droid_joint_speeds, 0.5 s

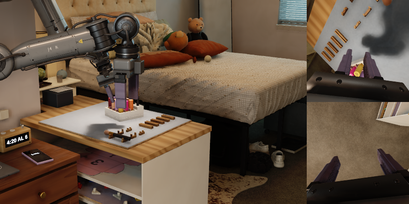R joints 24 -9 -33 83 18 -109 17, 500 7 1118, 0 0 -100, 0 100 0, 94. L joints 24 0 95 83 17 -79 -12, 226 637 939, 35 6 -94, -92 -18 -35, 31. Torso joints 771. Base. Camera 928 -1193 1460, -27 93 -27, 96 28 0

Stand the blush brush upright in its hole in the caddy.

[0.00, 0.00, 0.00, 0.00, 0.00, 0.00, 0.00, 0.00, 0.20, -0.06, 0.29, -0.14, 0.40, -0.23, 0.44, 0.67, 0.000, 0.000, 0.000, 0.000]
